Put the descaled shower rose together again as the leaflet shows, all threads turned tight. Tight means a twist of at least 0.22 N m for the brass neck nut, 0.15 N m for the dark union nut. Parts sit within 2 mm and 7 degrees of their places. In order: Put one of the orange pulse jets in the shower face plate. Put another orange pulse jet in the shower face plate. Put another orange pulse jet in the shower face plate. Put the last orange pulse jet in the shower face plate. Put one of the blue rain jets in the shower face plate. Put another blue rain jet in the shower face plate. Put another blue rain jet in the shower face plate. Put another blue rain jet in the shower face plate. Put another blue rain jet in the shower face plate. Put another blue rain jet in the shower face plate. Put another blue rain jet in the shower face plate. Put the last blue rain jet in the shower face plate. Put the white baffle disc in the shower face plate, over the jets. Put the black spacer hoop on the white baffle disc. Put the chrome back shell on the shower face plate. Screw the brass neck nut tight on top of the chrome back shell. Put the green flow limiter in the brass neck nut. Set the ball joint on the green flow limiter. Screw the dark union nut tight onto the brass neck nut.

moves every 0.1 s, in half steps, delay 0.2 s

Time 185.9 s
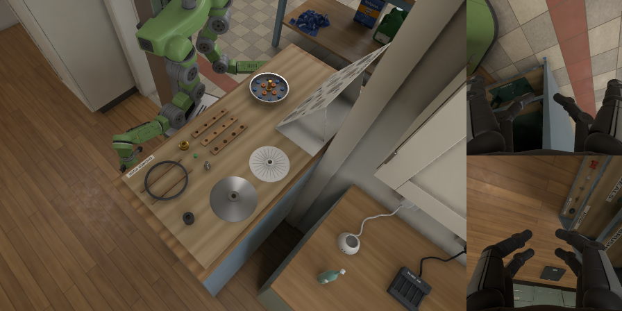C560 R378819405494599487591500458036t518474646i518526647m482526647r482474647e423784472 L561867571507598483593500537126t518600631i518404634m482476647r482524646e480806589

R500540500e500542500 L500542500e500542500
R500540500e500542500 L500542500e500542500
R500540502e500542500 L500542500e500542500
R500540502e500540500 L500540502e500542500
R500540502e500540500 L500542500e500542500
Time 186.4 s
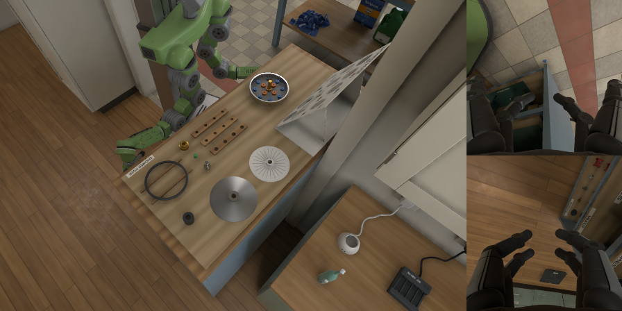C560 R378830405494599487591500458036t518474646i518526647m482526647r482474647e423795472 L561878571507598482593500537126t518600631i518404634m482476647r482524646e480817589

R500538500e500540500 L500540500e500540500
R500534500e500538500 L500536500e500538500
R500528500e500534498 L500528502e500536500
R500520502e500526498 L500522502e500530500
R500514502e500518500 L500516500e500520500
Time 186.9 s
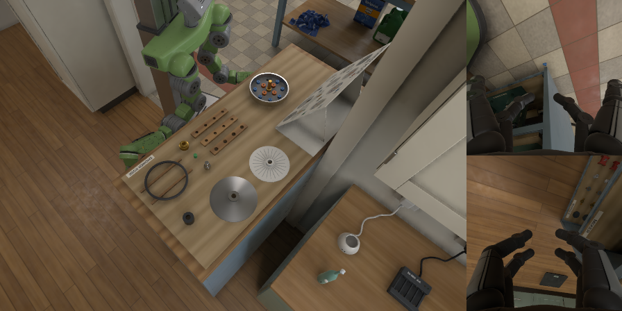C560 R378841405494599487591500458036t518474646i518526647m482526647r482474647e423806472 L561888571507598482593500537126t518600631i518404634m482476647r482524646e480828589

hold
hold
R500500500
hold
hold
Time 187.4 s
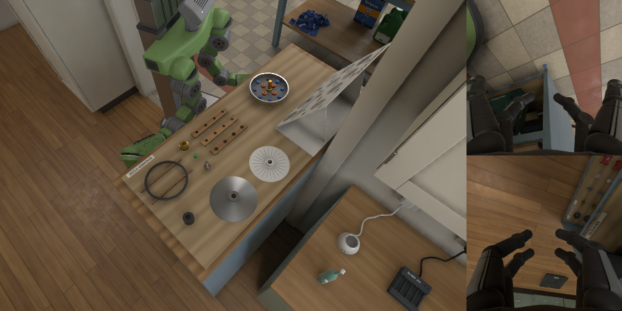C560 R378844405494599487591500458036t518474646i518526647m482526647r482474647e422810472 L561891571507598483593500537126t518600631i518404634m482476647r482524646e480832589

L500502502
R500506500e500508500 L500508502e500508500
R500518500e500520500 L500518500e500518500
R502530502e500530500 L500530500e500530500
R502540502e502538502 L500542500e500536500
R500544500e502542502 L500546500e500538500
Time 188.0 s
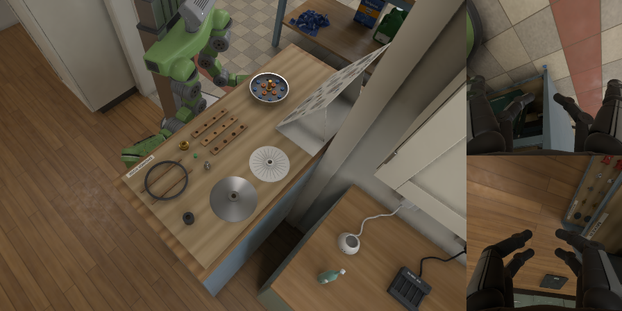C560 R378847405494599487591500458036t518474646i518526647m482526647r482474647e422812472 L561894571507598482593500537126t518600631i518404634m482476647r482524646e480834589

R500542500e500540500 L500542500e500538500
R500538500e500538500 L500540500e500538500
R500538502e500540500 L500540500e500538500
R500536502e500540500 L500538500e500538500
R498536500e500538500 L500536502e500538500
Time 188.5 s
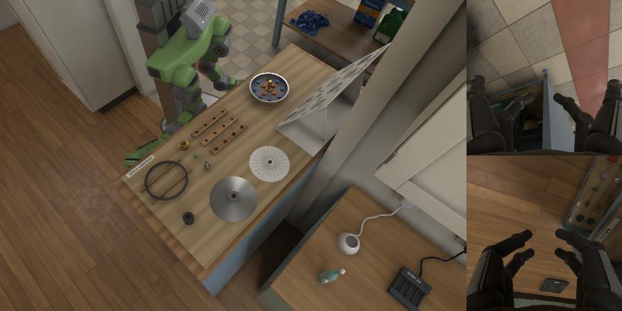C560 R378858405494599487591500458036t518474646i518526647m482526647r482474647e423822472 L561906571507598483593500537126t518600631i518404634m482476647r482524646e480844589

R500534500e500536500 L500536502e500538500
R500538500e500538500 L500540500e500538500
R500538502e500538500 L500538500e500538500
R500536502e500536500 L500536500e500538500
R500536500e500538500 L500536500e500538500
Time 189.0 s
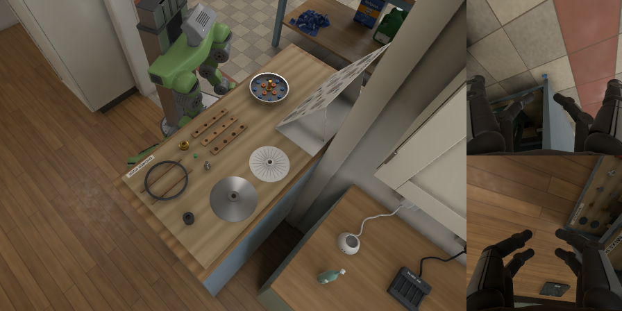C560 R378868405494599487591500458036t518474646i518526647m482526647r482474647e423832472 L561916571507598483593500537126t518600631i518404635m482476647r482524646e480854589

R500536500e500538500 L500538500e500538500
R500536500e500538500 L500538500e500538500
R500534502e500536500 L500536500e500538500
R500536500e500538500 L500536500e500538500
R500536500e500538500 L500536500e500538500
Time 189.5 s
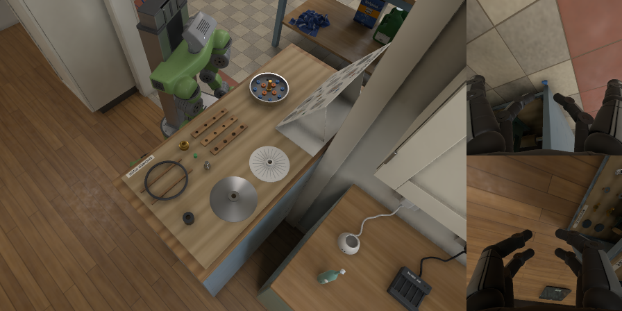C560 R378878405494599487591500458036t518474646i518526647m482526647r482474647e423842472 L561926571507598482593500537126t518600631i518404635m482476647r482524646e480864589

R500530500e500534500 L500532500e500536500
R500518502e498524498 L500520500e500528500
hold
hold
hold
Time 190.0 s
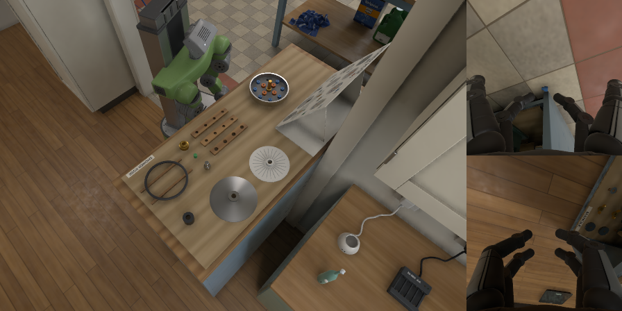C560 R378886405494599487591500458036t518474646i518526647m482526647r482474647e422851472 L561933571507598482593500537126t518600631i518404635m482476647r482524646e480873589

hold
hold
L505510493500502500500t500499501
L509520483
L514528476500504500500
L514532470502504500500
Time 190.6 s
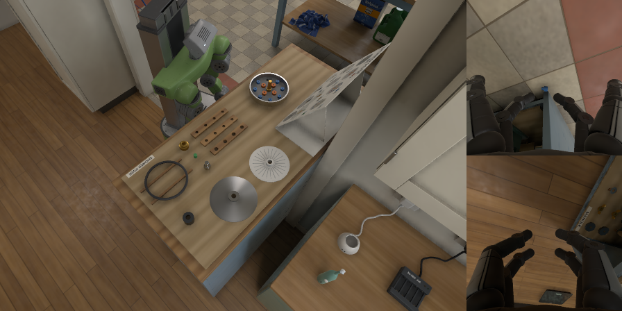C560 R378886405494599487591500458036t518474646i518526647m482526647r482474647e422851472 L561934570507598483593500537126t518600631i518404635m482476647r482524646e480874589

L514534470502504500500
L514536472502506500500
L514536476
L509534479500504500500
L507528483
